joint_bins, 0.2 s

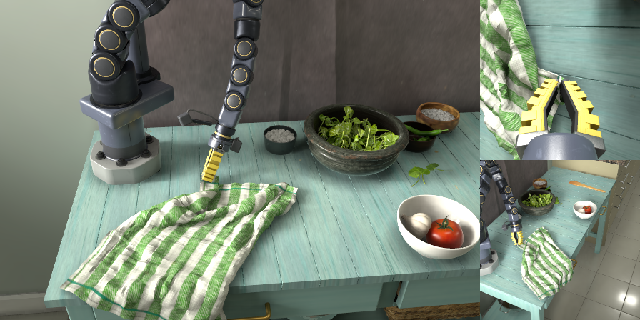R joints -39 18 -20 34 40 6 -17, 205 68 31, -2 -53 -85, -68 63 -37, 0. Camera 792 -529 669, -52 62 -58, 77 64 0

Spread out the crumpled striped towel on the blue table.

119 124 130 130 128 131 129 0
